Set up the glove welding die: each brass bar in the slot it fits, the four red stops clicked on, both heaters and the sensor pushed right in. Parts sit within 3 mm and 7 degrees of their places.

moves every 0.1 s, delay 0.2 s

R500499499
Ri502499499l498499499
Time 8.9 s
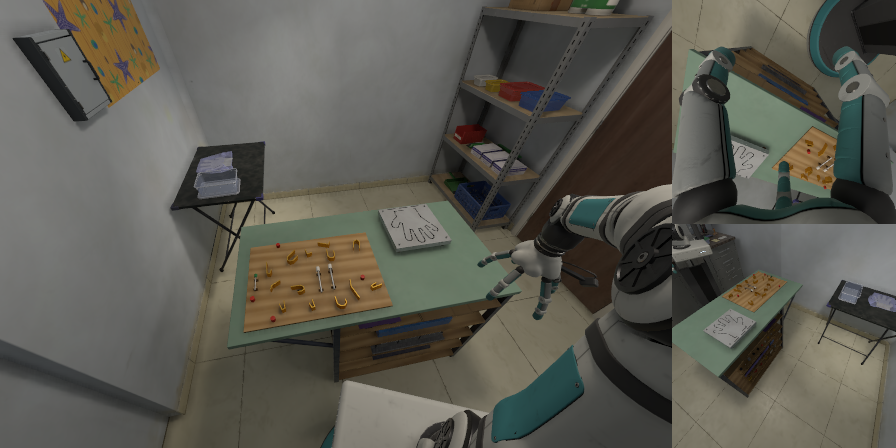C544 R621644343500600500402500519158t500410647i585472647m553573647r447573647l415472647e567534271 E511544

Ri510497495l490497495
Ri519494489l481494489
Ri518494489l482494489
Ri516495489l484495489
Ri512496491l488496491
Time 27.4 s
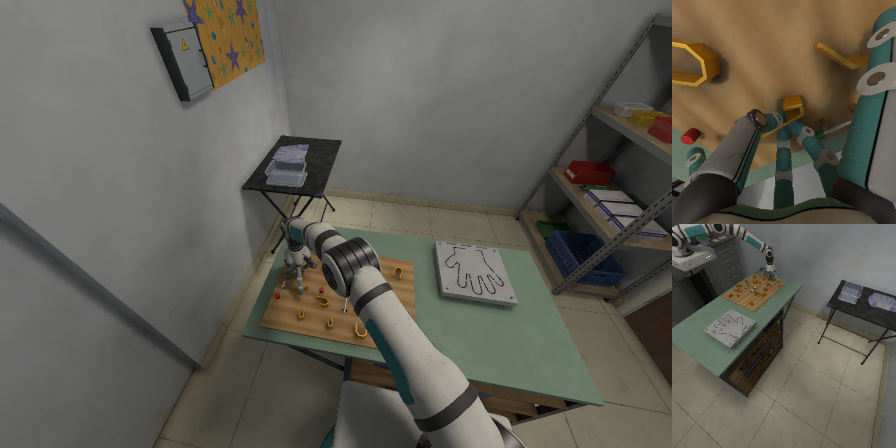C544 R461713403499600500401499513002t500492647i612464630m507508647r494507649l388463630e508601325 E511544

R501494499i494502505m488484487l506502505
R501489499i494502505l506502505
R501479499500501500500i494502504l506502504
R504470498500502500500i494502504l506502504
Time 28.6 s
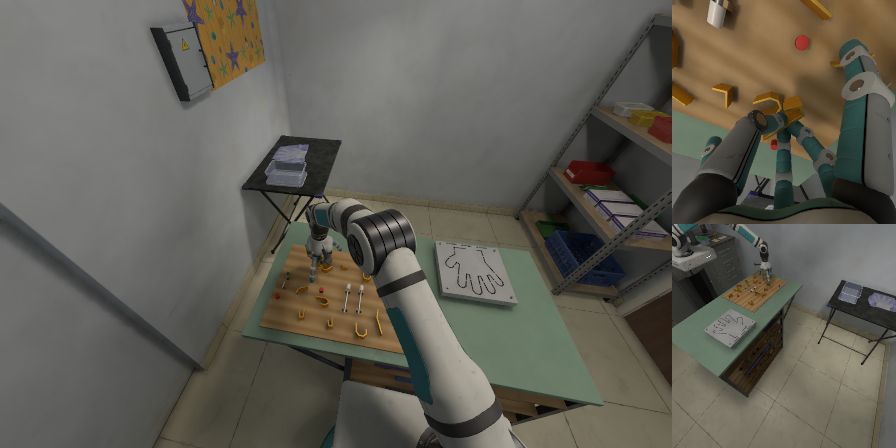C544 R488697402499600500422499563001t500493646i591470644m506507647r494508647l407470644e520579323 E511544

R565499498500538500500
R565499499500538500500
R564498499499538500500m487483486l501501500
R564499498499538499500
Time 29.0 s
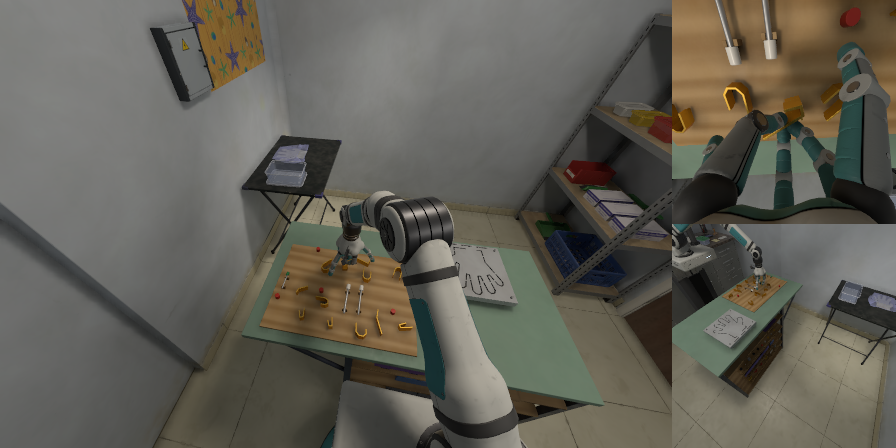C544 R516697402499600501470499595001t500493646i590471645m506507647r494508647l409470645e533572323 E511544

R564498498500537499500
R564498498500537500500
R564499498500538500500
R565499498500538499500
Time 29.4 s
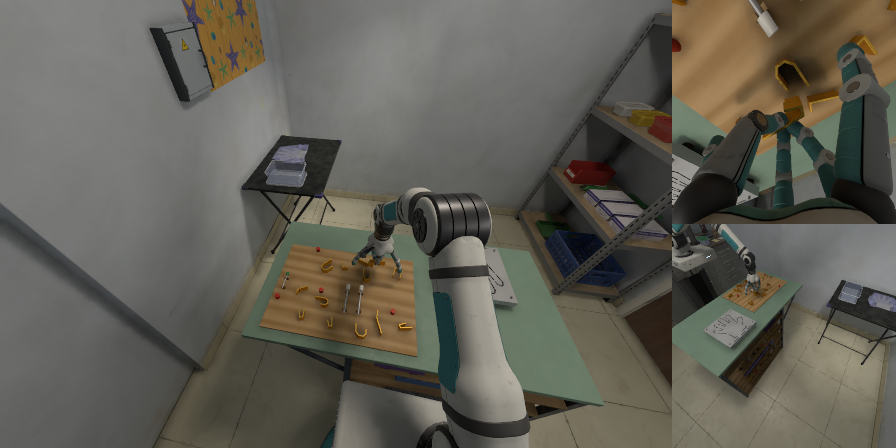C544 R544697402500600500528500596001t500493646i590471645m506507647r494508647l410471645e547569323 E511544

R564499498500537499500
R564499498500537499500
R564499499500538500500
R564498499500538500500t499520486m487482485r511486489l501500500
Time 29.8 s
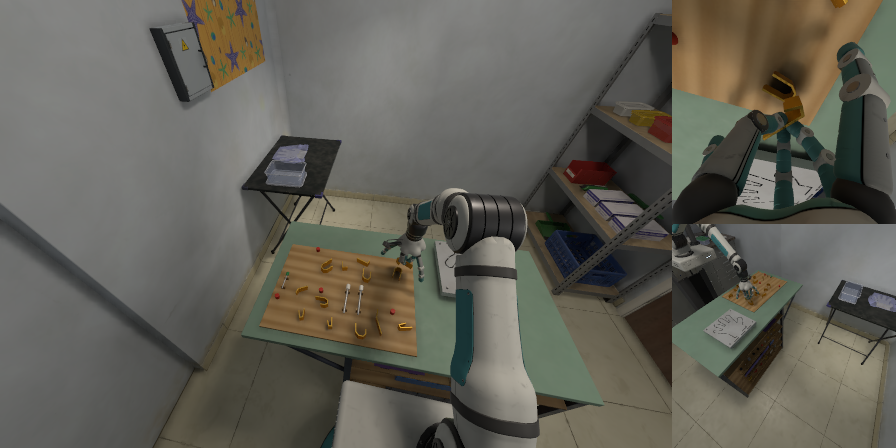C544 R573697402500600500576500565001t500493646i590471645m506507647r494508647l410471645e560569323 E511544

R563498498500537499500
R560499498500535499500
R555499498501532499500
R549499498501529499500
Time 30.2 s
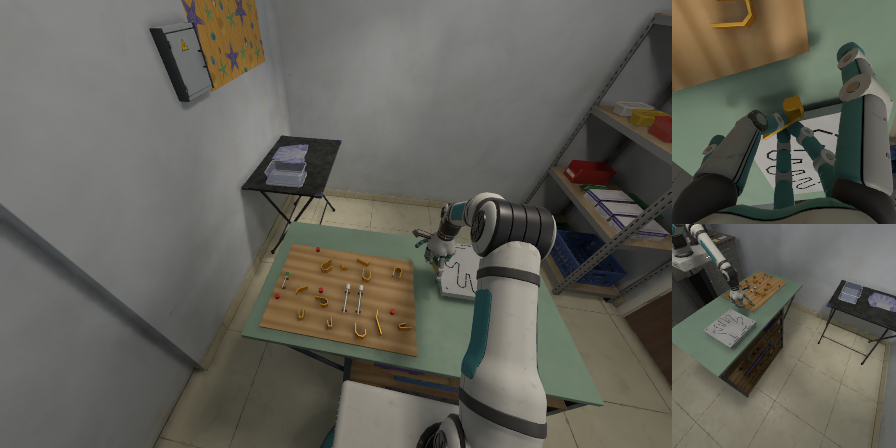C544 R601697402500600500599500512001t500493646i590471645m506507647r494508647l411471645e573574323 E511544

R540499499500524500500
R532499499500518500500
R522499499500513499500
R514498499500509499500
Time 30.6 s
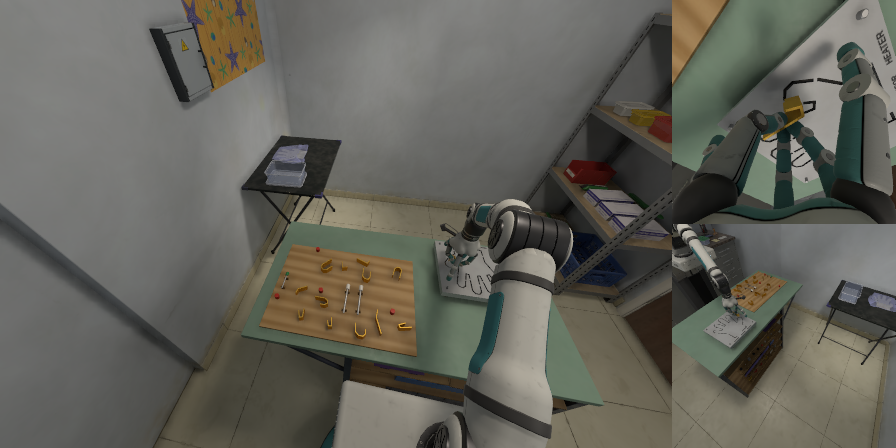C544 R621697402500600500596500471001t500493646i590471645m506507647r494508647l411471645e584580323 E511544

R507499499
R503499499501501500500
Rt499520486m486481484r510487489
hold
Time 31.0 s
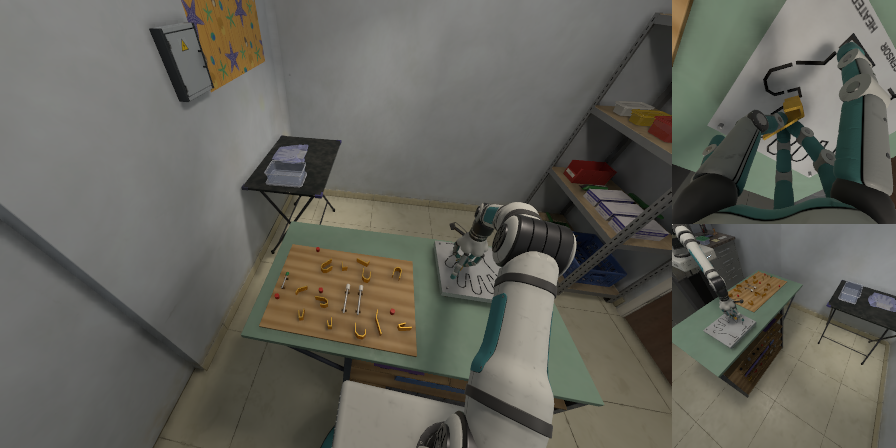C544 R626697402500600499592500461001t500493646i590471645m506507647r494508647l411471645e587583323 E511544

hold
Rt499520486
Rt499520486r511487490
Rt499520486
Rt499520486m486481483
Rt499520486
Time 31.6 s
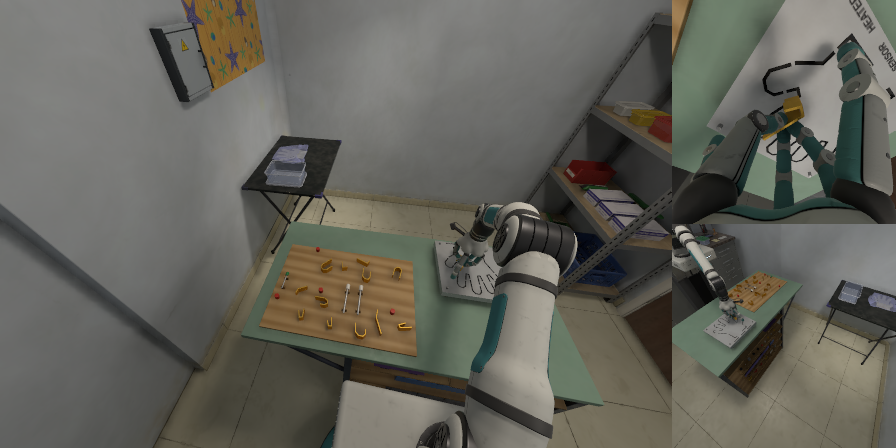C544 R626697402500600500592500460001t500494646i590471645m505508647r494508647l411471645e587582323 E511544

Rt498520486
Rt498520486
Rt498520486r510487490
Rt498520486
Rt498520486
Rt498520486
Rt498520486m486480483
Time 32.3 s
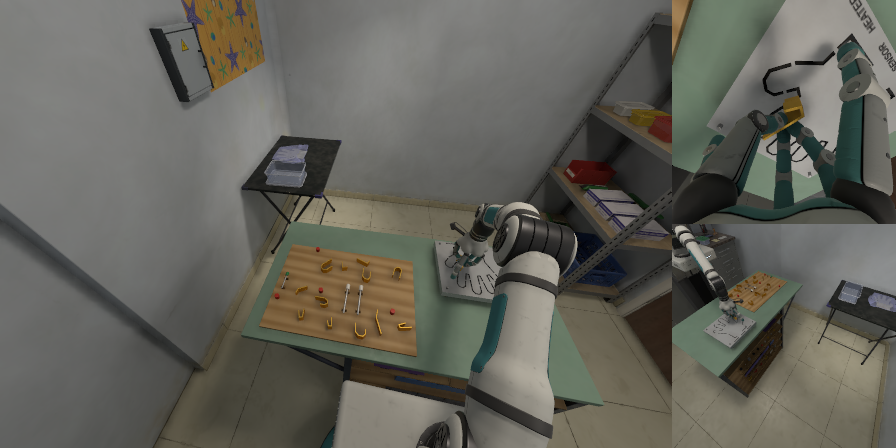C544 R626697402500600500592500461001t500494646i590471645m505507646r494508647l411471645e587582323 E511544

Rt498520486
Rt498520486r510488490
Rt498520486
R500501499500500499500t498520486
R500504501499500497500t498520486r510488491
R500504502499499496500t498520486
Rt498520486m486480482
Rt498520486
Rt498520486
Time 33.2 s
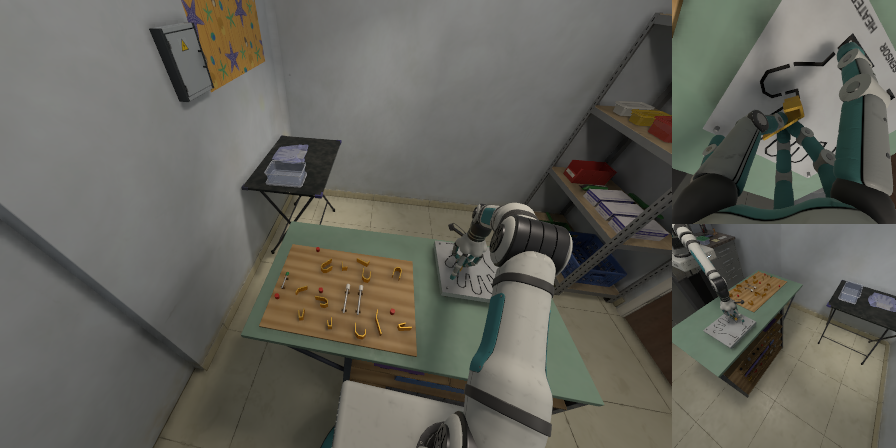C544 R627699402504600499592496461001t500494646i590471645m505508646r494508647l411471645e586584324 E511544

Rt498520486
Rt498520486
Rt497520486
Rt497520486
Rt497520486
R500500499t497520486r510489491
R500501499500501500500t497520486
R500503499t497520486
R500504499t497520486
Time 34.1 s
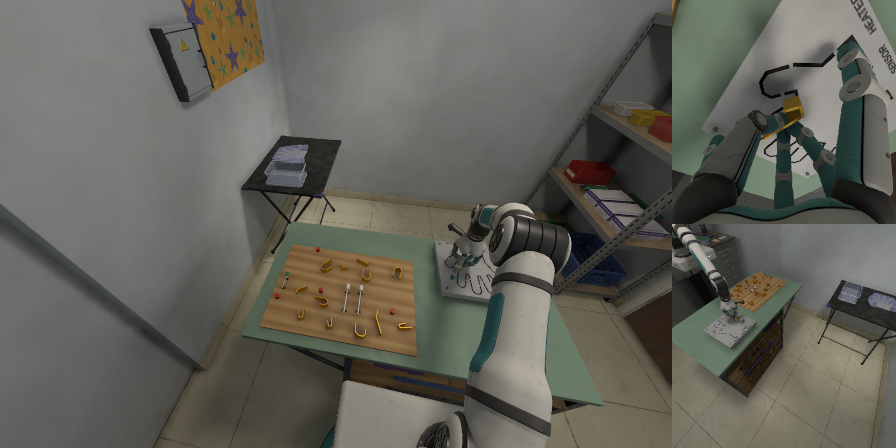C544 R627699403504600499592496461001t500494646i590471645m505507646r494508647l411471645e586584324 E511544

R500504499t497520486
R500504499t497520486
R500504499t497520486m485479481
R500504499t497520486r510489492
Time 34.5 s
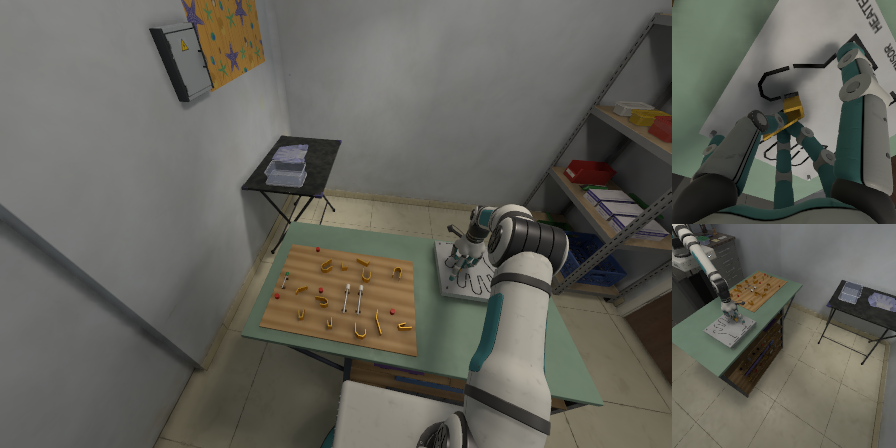C544 R627701402504600499592496461001t500494646i590471645m505507646r494508647l411471645e586585324 E511544

R500504499t497520486
R500505498t497520486
R500505498t497520486
R500504499t497520486
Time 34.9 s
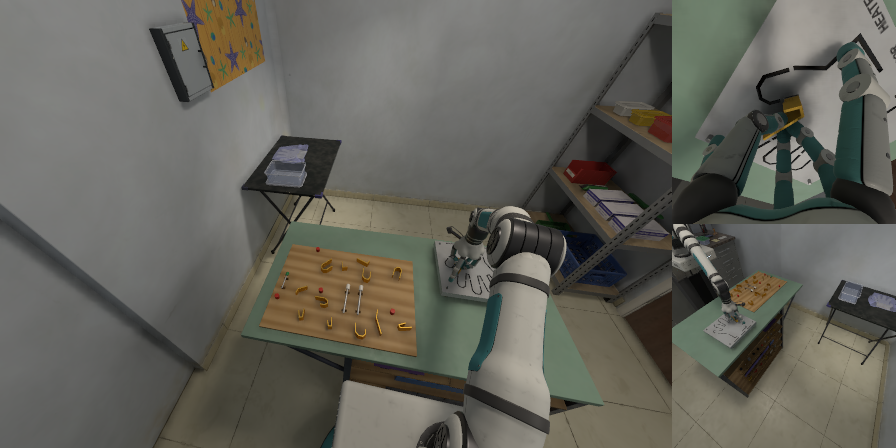C544 R627703403504600499592496461001t500494646i590471645m505507646r494508648l411471645e587587325 E511544

R500503500t497520486
R500502499t497520486
Rt497520486
Rt497520486
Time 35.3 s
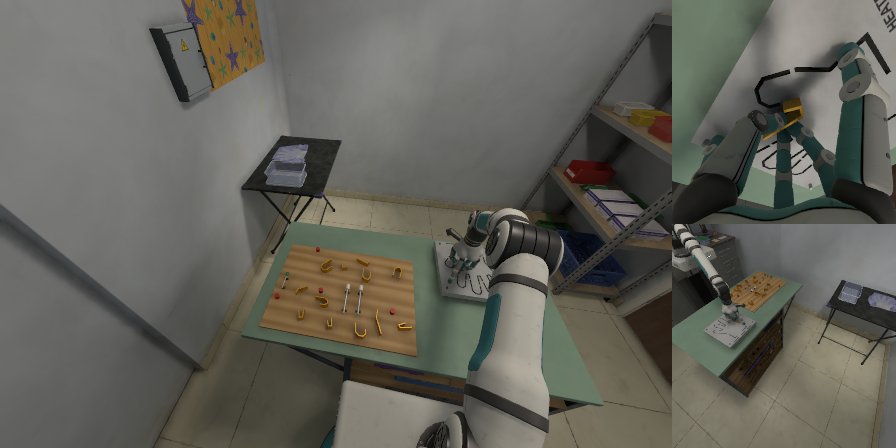C544 R627706403504600499592496461001t500494646i590471645m505507646r494508648l411471645e587588325 E511544

Rt497520486
Rt496520486
Rt496520486
Rt496520486
Rt496520486
Rt497517488m487482484r508491493
Rt499507495m494492494r504496497
R500499499t500499500m500501500r500501500
hold
Rm500501500r499501500
Rt500500499m500500499
Rt500497499i503499499m501501499r499502499l497499499
R500495499t500495499m502502499r498503499
R500490499t500495500i502499499m501501500
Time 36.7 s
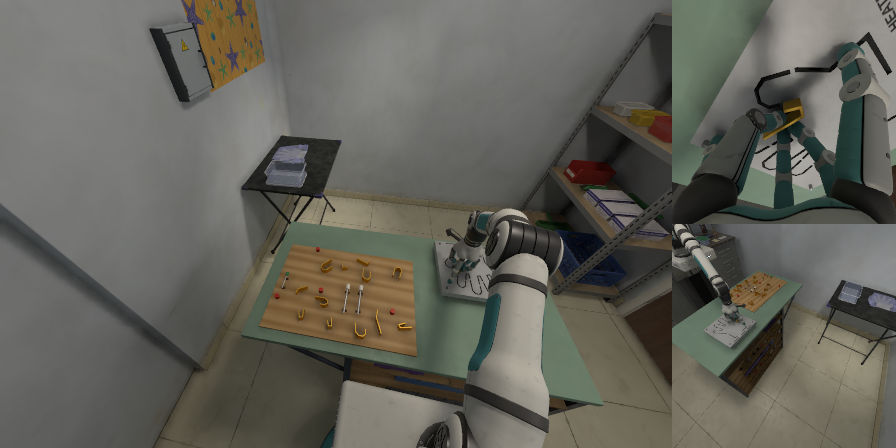C544 R627706403504600499592496461006t500491646i590471645m507510647r492510648l411471645e587588325 E511544

R498484499t500497501i509497494r499501500l490497495
R496480498500499500500i514495491l485495491
R486485497500494501500i515495489r501499500l485495490
R473493496500489501500i511496491m501501500r501500499l489496491
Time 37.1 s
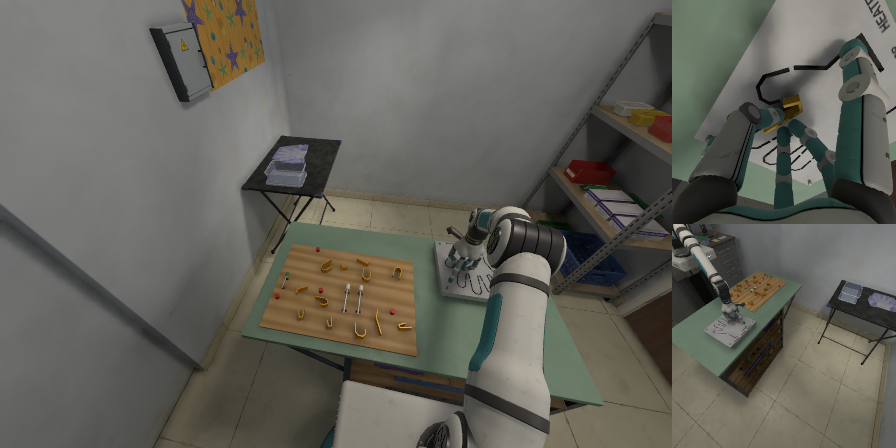C544 R627702402504600499592496461012t500486646i593470644m508511646r491512647l407470643e587586324 E511544

R458498494500483500500t500499500i508498493l492497493
R445498493500477500500i506498495l494498495
R438498491500474500500
R436499491500474501500
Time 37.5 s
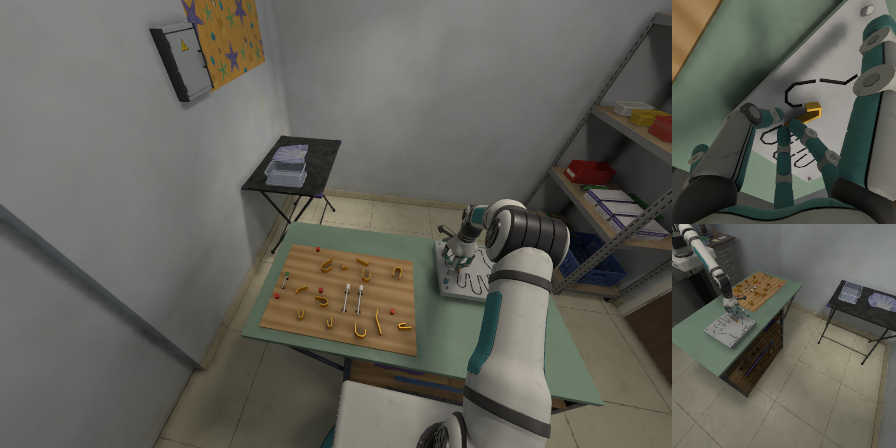C544 R615699401504600500597496476012t500486646i609465632m508511646r492512646l392465633e581578323 E511544

R435499491499474501500
R435499491499473501500
R436499491500473501500
R436499491500474501500
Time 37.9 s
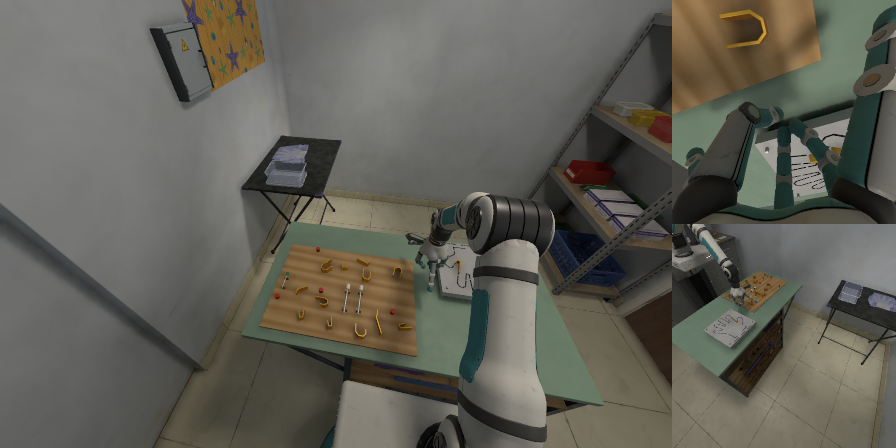C544 R587698398504600501599496516013t500485646i613463629m509512647r492512646l388463629e568569322 E511544

R436499491499474501500
R436499491499473501500
R436499491500473501500
R436499491500474501500
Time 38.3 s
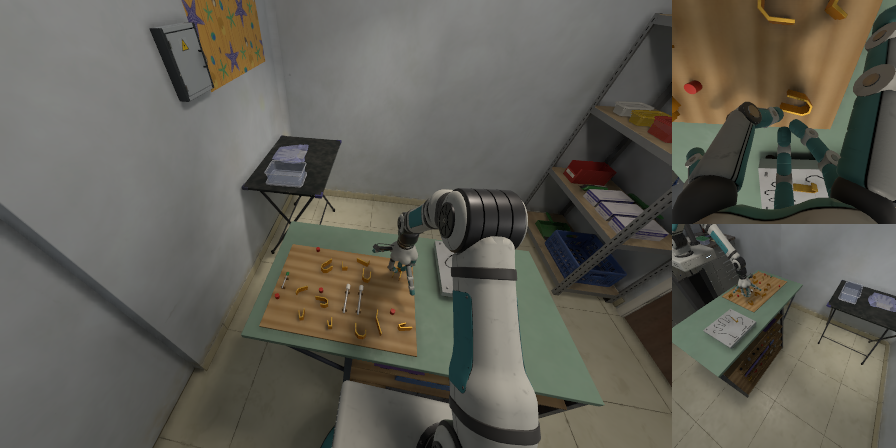C544 R558698394503600502583497555013t500485646i613463629m509512647r492512646l388463630e554564320 E511544

R436499491499474501500
R437499491499473501500
R437499491499473501500
R436499491499474501500
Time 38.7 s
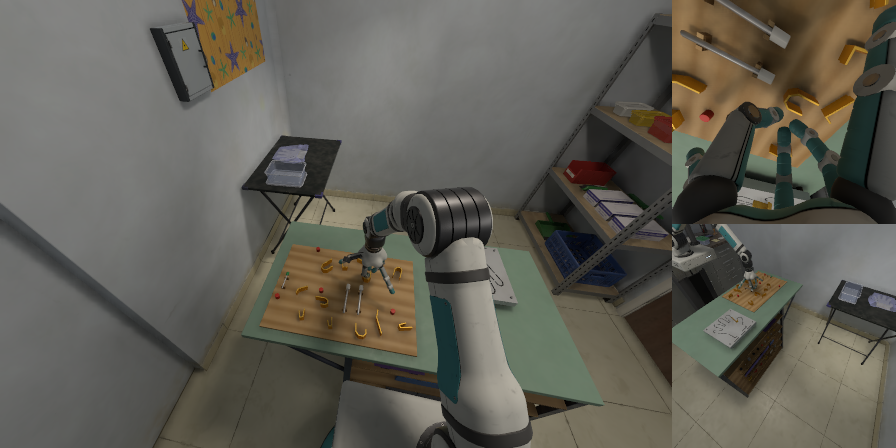C544 R529698390502600502554498584013t500485646i613463629m509512647r492512646l388463630e540563318 E511544

R437499491500474501500
R439499491500475501500
R443499492499477501500
R449499493499479501500
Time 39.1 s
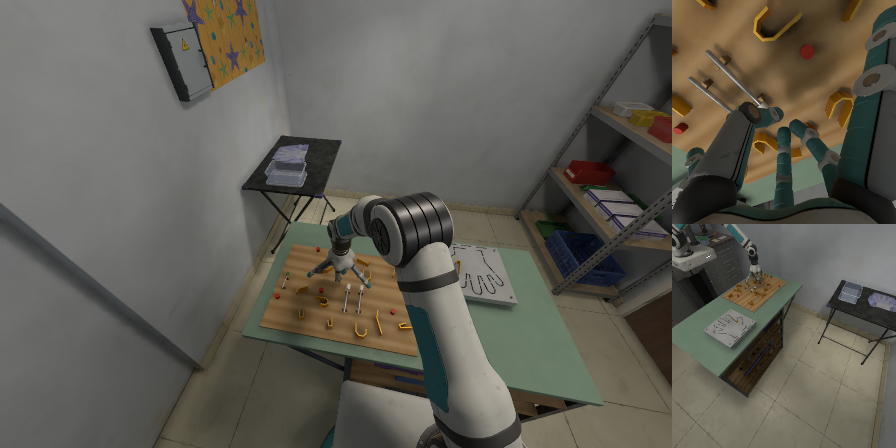C544 R500698386501600501515499599013t500485646i613463629m509512647r492512646l388463630e527565316 E511544

R458499494500482501500
R466499494500485501500
R476500496500489500500
R484503497500493500500
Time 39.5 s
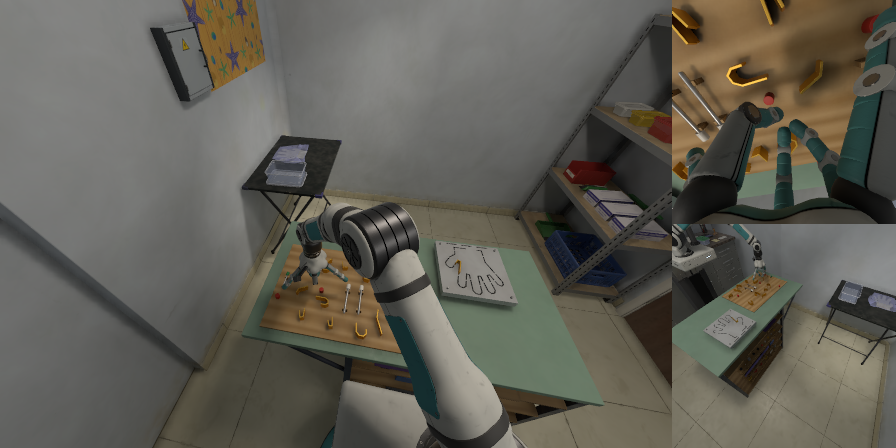C544 R478698384500600500483500599013t500485646i613463629m509512647r492512646l388463630e516570315 E511544

R492505498
R496505499500499501500
R499503499
hold
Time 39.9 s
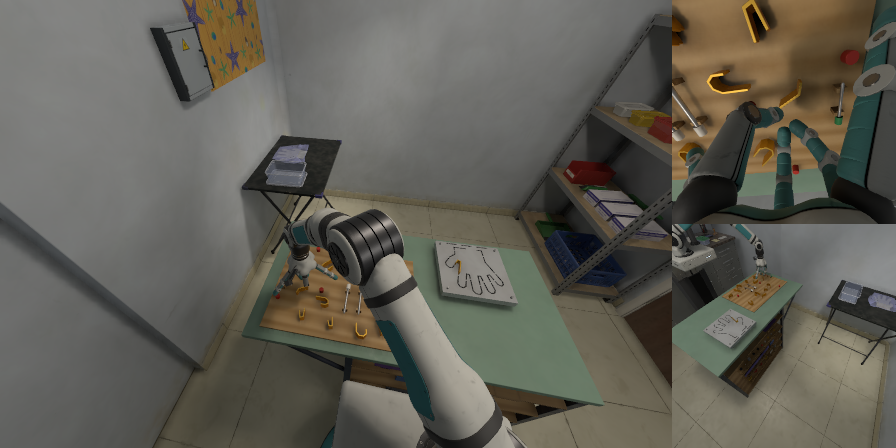C544 R469700383501600500471500596013t500485646i613463629m509512647r492512646l388463630e512573315 E511544

hold
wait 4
R502499498
hold
hold
